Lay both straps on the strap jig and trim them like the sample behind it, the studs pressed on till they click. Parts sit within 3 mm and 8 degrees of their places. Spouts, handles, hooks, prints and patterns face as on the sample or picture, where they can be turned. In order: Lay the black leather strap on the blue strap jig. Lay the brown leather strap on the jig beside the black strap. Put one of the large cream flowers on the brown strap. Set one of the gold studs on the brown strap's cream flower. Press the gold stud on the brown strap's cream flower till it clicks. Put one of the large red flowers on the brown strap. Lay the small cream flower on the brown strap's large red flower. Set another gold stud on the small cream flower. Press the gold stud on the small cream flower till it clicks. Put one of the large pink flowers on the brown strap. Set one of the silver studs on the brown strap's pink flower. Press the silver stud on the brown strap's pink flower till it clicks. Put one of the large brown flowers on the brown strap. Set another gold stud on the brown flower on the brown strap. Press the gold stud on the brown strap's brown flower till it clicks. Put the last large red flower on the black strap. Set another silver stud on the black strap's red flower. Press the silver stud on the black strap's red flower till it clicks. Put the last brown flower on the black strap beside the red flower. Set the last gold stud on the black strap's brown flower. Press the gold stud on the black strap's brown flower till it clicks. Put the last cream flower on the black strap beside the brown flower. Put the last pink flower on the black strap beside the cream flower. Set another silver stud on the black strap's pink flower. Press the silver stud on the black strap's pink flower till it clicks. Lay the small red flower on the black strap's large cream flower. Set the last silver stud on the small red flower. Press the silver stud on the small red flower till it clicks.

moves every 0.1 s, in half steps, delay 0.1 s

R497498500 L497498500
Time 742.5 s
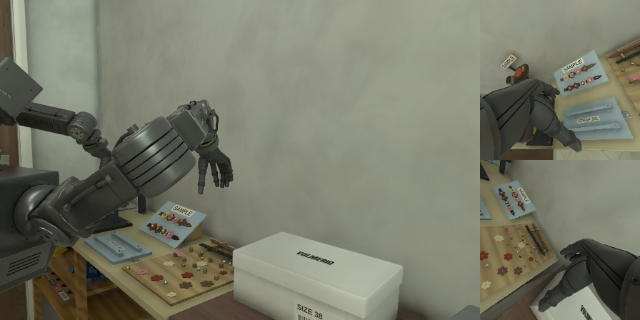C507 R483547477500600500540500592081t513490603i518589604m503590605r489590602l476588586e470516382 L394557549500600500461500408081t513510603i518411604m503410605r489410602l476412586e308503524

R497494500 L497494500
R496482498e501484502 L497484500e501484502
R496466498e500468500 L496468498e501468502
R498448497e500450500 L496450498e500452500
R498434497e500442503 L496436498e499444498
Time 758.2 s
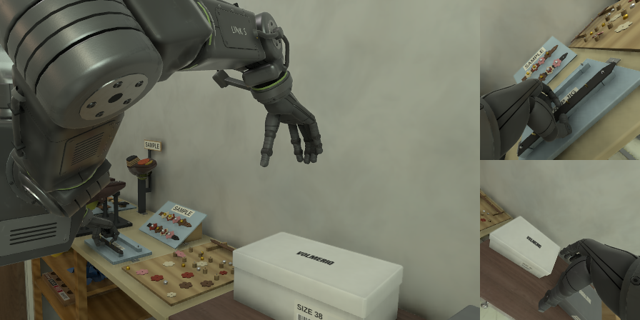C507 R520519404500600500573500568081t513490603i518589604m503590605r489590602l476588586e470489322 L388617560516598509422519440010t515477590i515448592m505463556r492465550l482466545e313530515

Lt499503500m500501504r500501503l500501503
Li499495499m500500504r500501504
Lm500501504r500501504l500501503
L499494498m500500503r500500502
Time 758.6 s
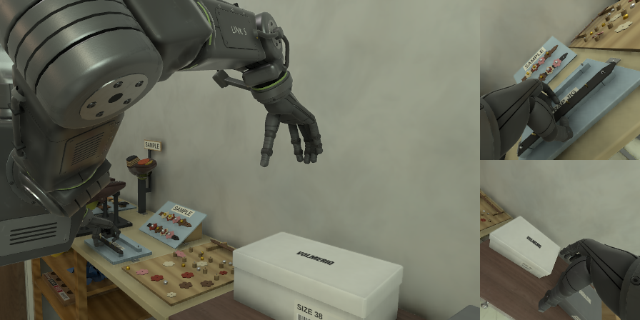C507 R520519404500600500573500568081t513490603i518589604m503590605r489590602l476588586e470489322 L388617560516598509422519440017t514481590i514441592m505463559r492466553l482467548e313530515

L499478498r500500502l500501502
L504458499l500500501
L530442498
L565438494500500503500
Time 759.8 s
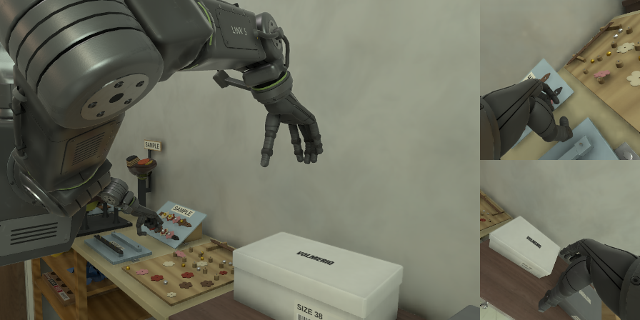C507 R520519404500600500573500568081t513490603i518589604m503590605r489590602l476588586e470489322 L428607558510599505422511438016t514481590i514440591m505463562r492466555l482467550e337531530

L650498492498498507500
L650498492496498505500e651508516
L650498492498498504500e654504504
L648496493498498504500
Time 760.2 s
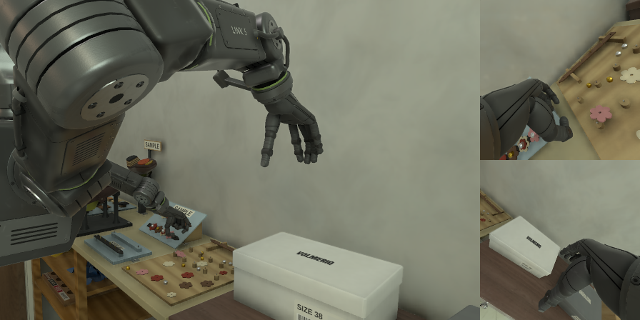C507 R520519404500600500573500568081t513490603i518589604m503590605r489590602l476588586e470489322 L453607557506600503422507437016t514481590i514440591m505463562r492466555l482467550e360533535

L648498493498498504500
L648500493496498505500
L644508494498498507500
L634516494499498506500
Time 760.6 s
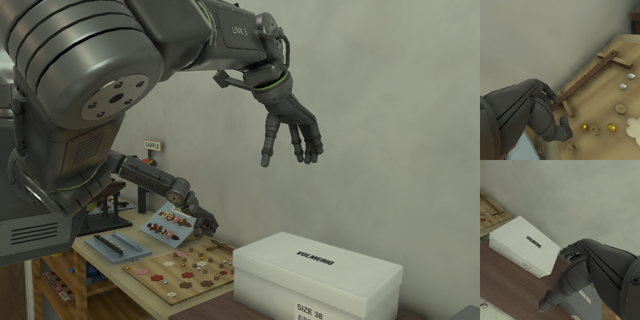C507 R520519404500600500573500568081t513490603i518589604m503590605r489590602l476588586e470489322 L477607556503600501423503436016t514481590i514440591m505463562r492466555l482467550e385534533

L608520495500498503500
L576522496
L543516498500498500500
hold
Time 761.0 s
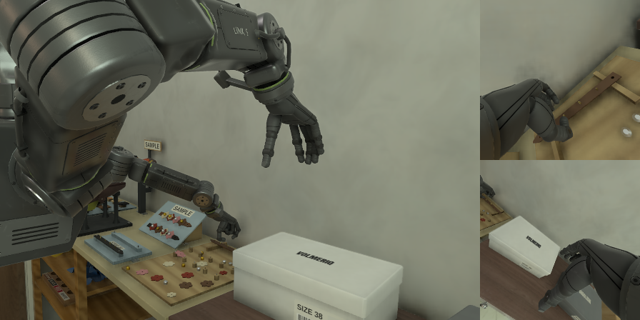C507 R521519404500600500573500568081t513490603i518589604m503590605r489590602l476588586e470489322 L494610555500600500423500436016t514481590i514440591m505463562r492466555l482467550e406539522

L502504503
hold
hold
hold
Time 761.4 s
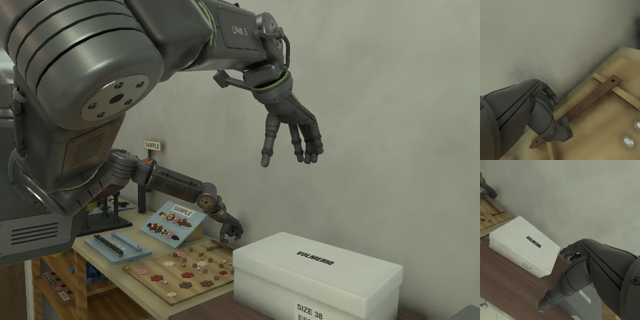C507 R520519404500600500573500568081t513490603i518589604m503590605r489590602l476588586e470489322 L496612555500600500424500435016t514481590i514440591m505463562r492466555l482467550e410541519

L497498500
hold
L494498499
L493498500
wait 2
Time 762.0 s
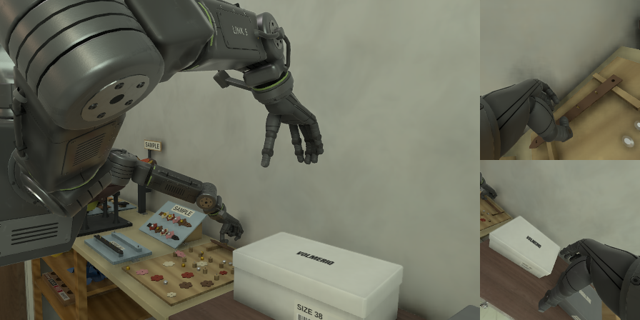C507 R521519404500600500573500568081t513490603i518589604m503590605r489590602l476588586e470489322 L496612555500600500424500435016t514481590i514440591m505463562r492466555l482467550e410541520

hold
L497516500
L497532500
L497542500
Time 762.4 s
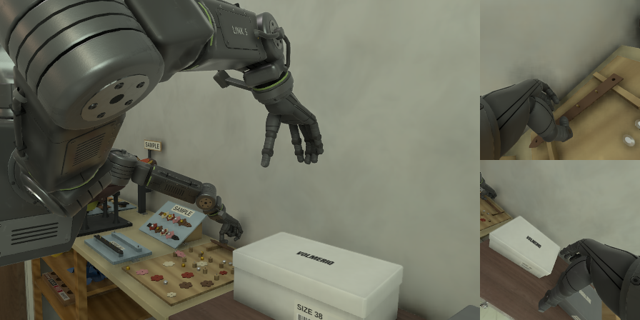C507 R521519404500600500573500568081t513490603i518589604m503590605r489590602l476588586e470489322 L496613555500600500424500435016t514481590i514440591m505463562r492466555l482467550e410542520

L496538501
L497524500
hold
hold
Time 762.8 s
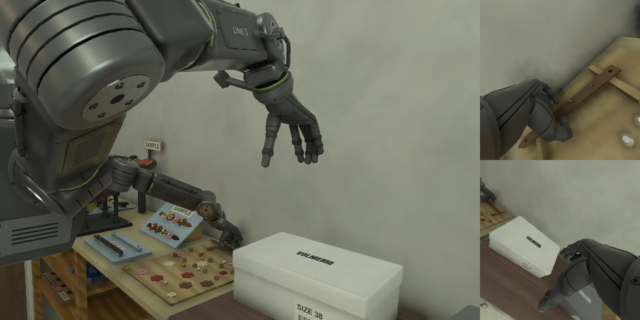C507 R521519404500600500573500568081t513490603i518589604m503590605r489590602l476588586e470489322 L496618555500600500424500435016t514481590i514440591m505463562r492466555l482467550e412546517

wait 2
Lt501495500i501505500
hold
Lt500496500
Lt500498500i500505500
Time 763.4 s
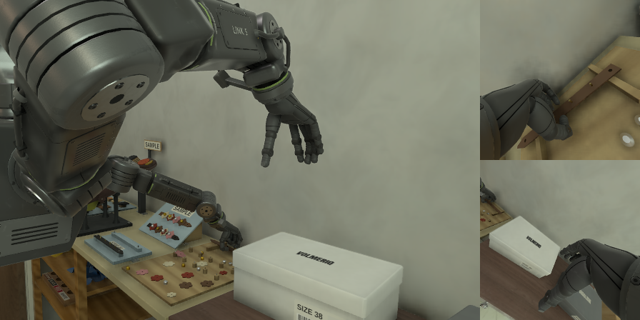C507 R521519404500600500573500568081t513490603i518589604m503590605r489590602l476588586e470489322 L496619556500600500424500435014t514479590i514442591m505463562r492466555l482467550e412546516

hold
Lt500498500i500505500
Lt500498500i501505500
Lt500501500i500501500
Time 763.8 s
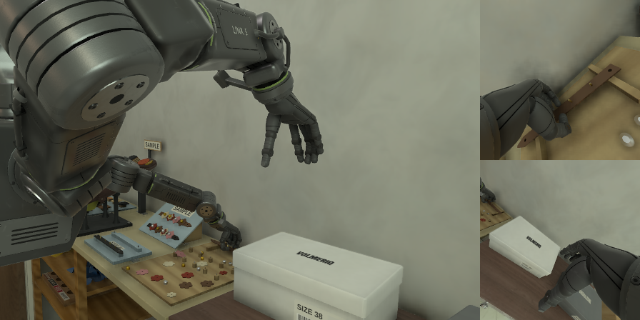C507 R521519404500600500573500568081t513490603i518589604m503590605r489590602l476588586e470489322 L496619555500600500424500435007t514475590i515448592m505463562r492466555l482467550e412546516

Lt500499499i500502498m500500499r500500498l500500498
Li500502498m500500497
L496494498t501496499i501504499r500500497l500500498
L496486498m500500497l500500498
L494466499t500497499m500500497r500500498l500500498
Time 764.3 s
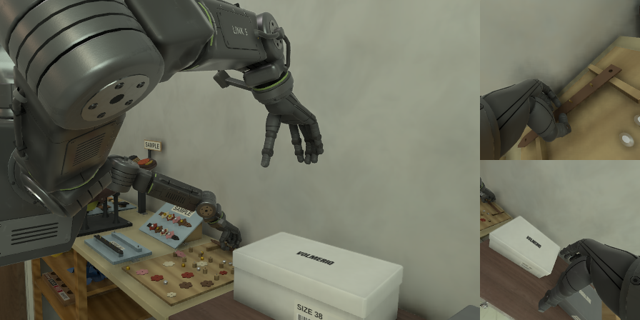C507 R521519404500600500573500568081t513490603i518589604m503590605r489590602l476588586e470489322 L496618555500600500424500435007t515475590i515449592m505463559r492466553l482467548e412546516

L493440500500502500500r500500498e483456527
L483414500500508500500t500496498i500503498m500500498l500500498
L464398499500520500500
L443402497500530500500
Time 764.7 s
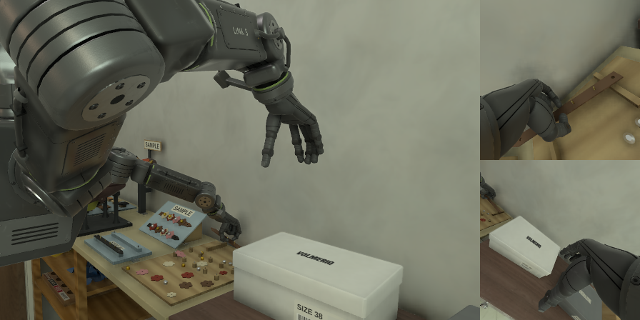C507 R521519404500600500573500568081t513490603i518589604m503590605r489590602l476588586e470489322 L495609555500600500422500437007t515475591i515449592m505463556r492466551l482467546e409540521

L426420497499540498500r500499499l500499499
L416444497499546498500
L413466499497550500500
L413482499498550501500
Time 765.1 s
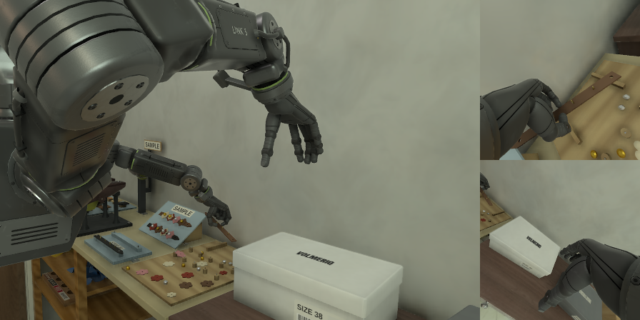C507 R520519404500600500573500568081t513490603i518589604m503590605r489590602l476588586e470489322 L484597555501600501411501455007t515475590i515449592m505463556r492466550l482466545e394532530

L413492499498550501500e411496520
L412496498500550500500
L412498498499550498500
L412498498499550498500
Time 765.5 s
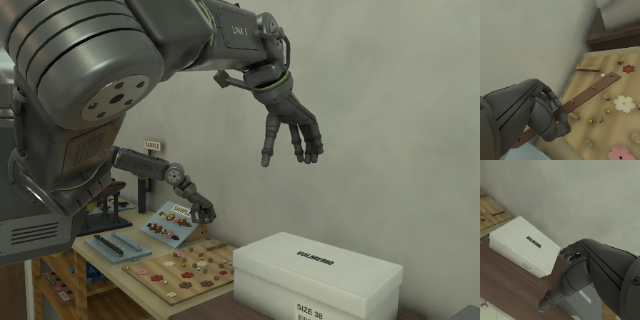C507 R521519404500600500573500568081t513490603i518589604m503590605r489590602l476588586e470489322 L470596555500600500402500481007t515475590i515449592m505463556r492465550l482466545e379530534

L412500498499550498500
L413498499499550498500
L413498497499550498500
L413498499497550500500
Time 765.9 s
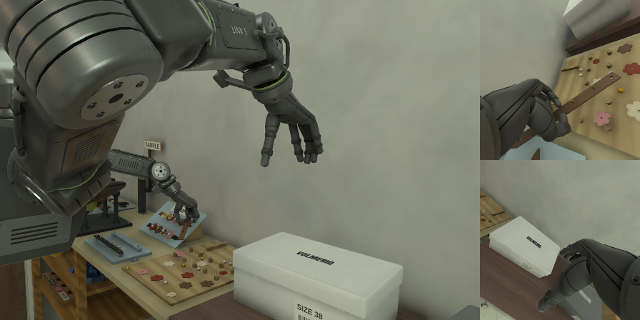C507 R520519404500600500573500568081t513490603i518589604m503590605r489590602l476588586e470489322 L456596555501600500400501508007t515475590i515449592m505463556r492465550l482466545e366533535

L413498499498550501500
L412500498498550501500
L413500497500550500500
L413500497499550498500
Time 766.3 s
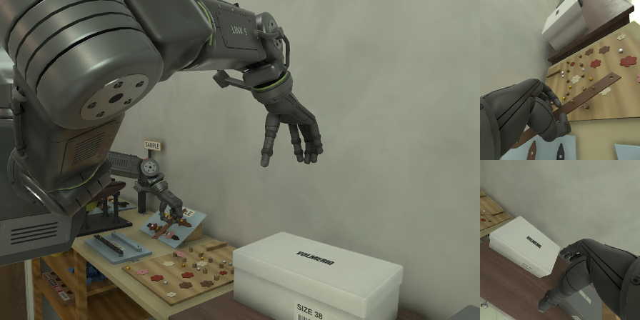C507 R520519404500600500573500568081t513490603i518589604m503590605r489590602l476588586e470489322 L442595554500600499406501535007t515475590i515449592m505463556r492465550l482466545e357535535

L413500499499550498500
L413500499499550498500e473498497
L414500498500550500500e476492498
L417504499500550500500
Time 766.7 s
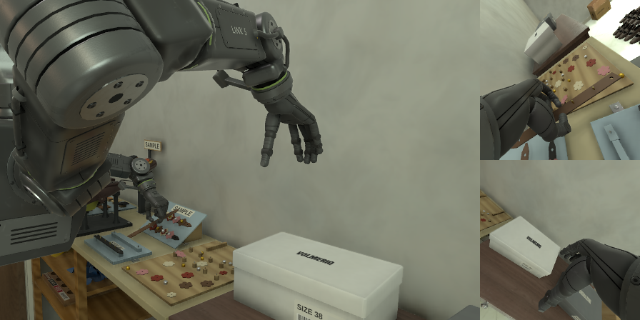C507 R520519404500600500573500568081t513490603i518589604m503590605r489590602l476588586e470489322 L430596554501600499417501556007t515475590i515449592m505463556r492465550l482466545e350535533

L420508499498550501500
L424514498497550500500
L429522498498550501500
L437532499500550500500e506502501
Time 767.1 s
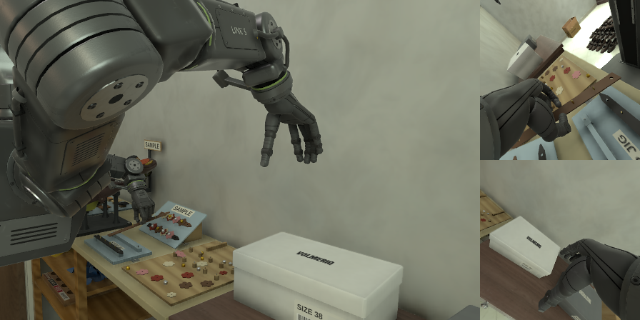C507 R520519404500600500573500568081t513490603i518589604m503590605r489590602l476588586e470489322 L416597554501600499439502579007t515475590i515449592m505463556r492465550l482466545e347534533

L447544499500550500500e522496506
L457556499500550500500e536490508
L464564499500548500500e548492512
L472566498500540500500e549496509
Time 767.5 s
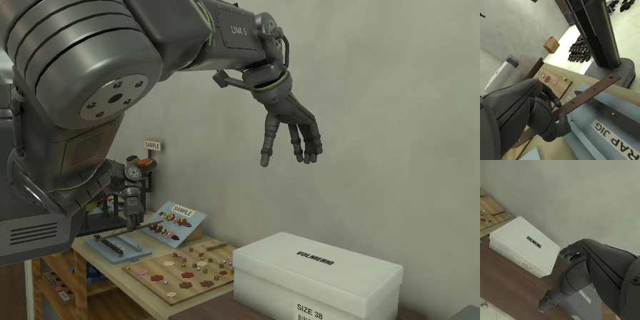C507 R520519404500600500573500568081t513490603i518589604m503590605r489590602l476588586e470489322 L408605554501600498463502593007t515475590i515449592m505463556r492465550l482466545e349534533

L482562499500530500500e548508507
L489552498e538510504
L493540498501508502500e526512501
L496526498e514512499
